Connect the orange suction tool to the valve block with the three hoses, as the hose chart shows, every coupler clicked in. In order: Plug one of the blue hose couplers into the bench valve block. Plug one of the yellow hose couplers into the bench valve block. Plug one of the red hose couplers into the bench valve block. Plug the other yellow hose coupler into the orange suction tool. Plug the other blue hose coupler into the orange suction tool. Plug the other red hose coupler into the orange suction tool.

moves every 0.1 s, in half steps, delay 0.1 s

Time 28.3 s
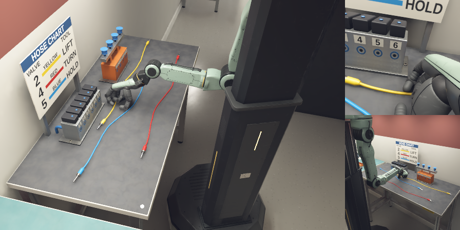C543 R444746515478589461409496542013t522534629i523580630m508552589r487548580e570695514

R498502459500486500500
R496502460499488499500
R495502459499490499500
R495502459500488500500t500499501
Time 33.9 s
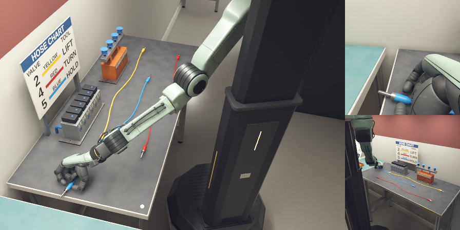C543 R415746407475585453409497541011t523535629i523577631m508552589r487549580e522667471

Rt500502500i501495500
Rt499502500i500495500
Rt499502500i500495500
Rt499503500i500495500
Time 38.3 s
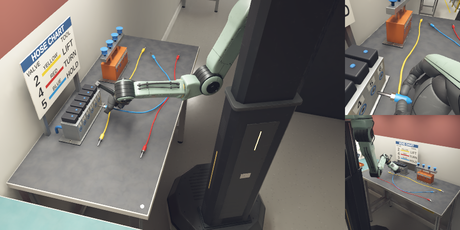C543 R439733500452588501527514595001t523540629i526567631m508555575r486552566e542687499

R493502501500516494500t502513494i501488493m500500501r501500501
R490500501t502512495i501489494
R490498504
R490498504
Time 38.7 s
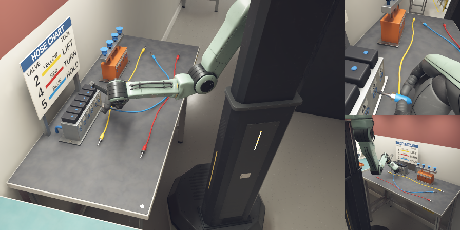C543 R437733500455589505536513593001t523540629i525567631m508555575r486552567e536685497

R491500502
R490500501t502513494i502488493
R500500500500500500500t503515492i503486491
R500500500t503517492i503485491
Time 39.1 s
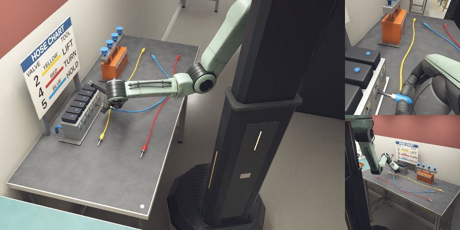C543 R436733501455589505536513592001t522540628i524567631m508555575r486552567e535684497

hold
hold
Ri502484490
hold
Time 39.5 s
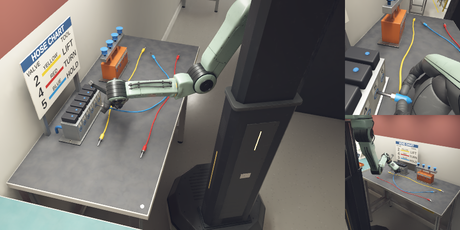C543 R436733501455589505536513592001t522541629i526567631m508555575r486552567e535684497

Rt503514493i502486491
R504500499500494503500i502487492
R510498499500490506500t504518491i504484490
R506498500500492506500
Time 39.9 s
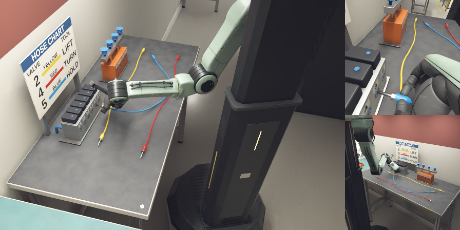C543 R436733500454589504533513594001t523540629i525567631m508555575r486552567e536685497

R497498500t502513493i503487492m500500499r500500499
R493500501t502511495i502489494
R489500502
R487500504t502513494i500487492m500500501r500500501
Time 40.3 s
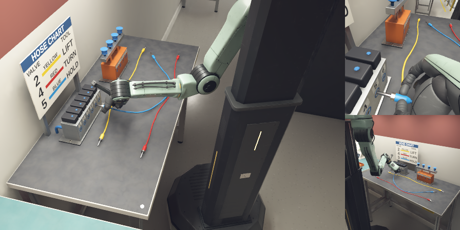C543 R436733500452588502530514594001t522540629i526567631m508555575r486552566e538686498

R501500501t504515492i503486491
Rt504517491i503484490
Rt503517492
hold
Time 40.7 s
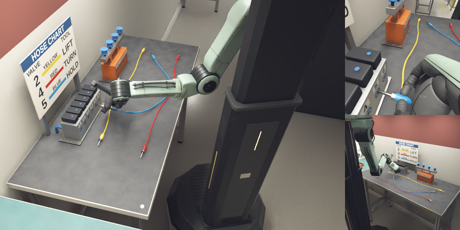C543 R436733501452588502530514594001t523540628i526567631m508555576r486552567e539686498

R499498499
hold
Rt503519490i502482488
R501500499t503521488i502480486
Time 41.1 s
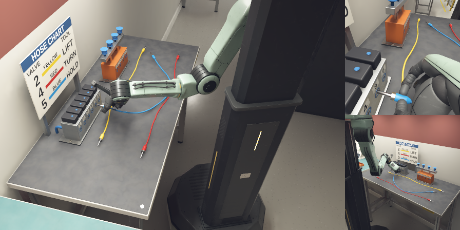C543 R436733501452588502530514594001t523541629i527567631m508555576r486552567e538686498

R507500499t504523486i503478484
R510500499t503520489i504481488m500500499r500500499
R510500499t503516492i503485491m500500498r500500498
Rt502512494i502489493
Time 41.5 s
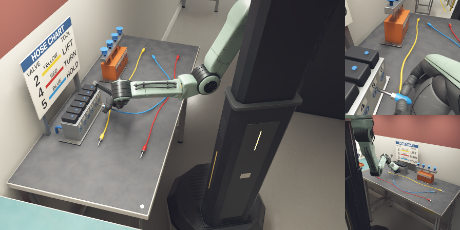C543 R437733500452588502530514594001t523541628i525567631m508555575r486552567e539686498

R501500499t502511495i502489494
Rm500500501r500500501
hold
hold
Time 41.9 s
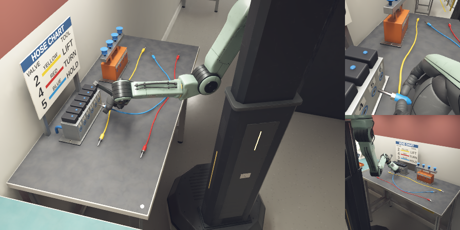C543 R438733500452588502530514594001t523540629i525567631m508555574r486552566e540686498

R501498501500496494500
R500498503499494490500
R497498503498492489500
R499500501498492489500
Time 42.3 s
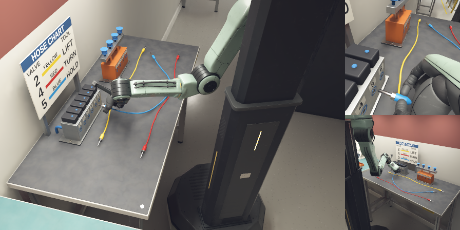C543 R438733500456590501528513595001t523540629i525567631m508555575r486552567e539686498

hold
R501500501499498499500
hold
R500498500
